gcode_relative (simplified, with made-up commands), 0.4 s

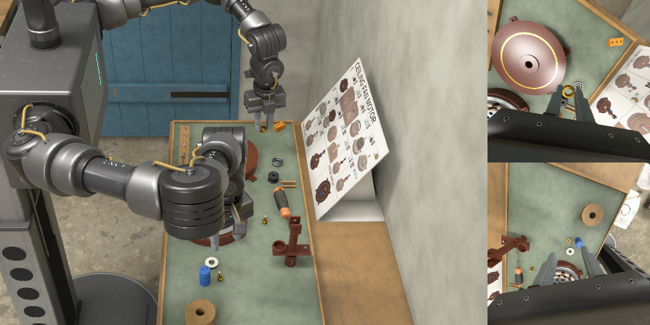R 435 -254 209, 0 0 -100, -86 -50 0, 46. L 552 230 142, 1 0 -100, 96 27 1, 23. Base. Camera 405 -1148 1294, 5 73 -69, 100 -4 4

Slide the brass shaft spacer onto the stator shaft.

T2 G91 G1 X-49.8 Y-84.8 Z53.9 A0.0 B0.0 C0.0 S20.6
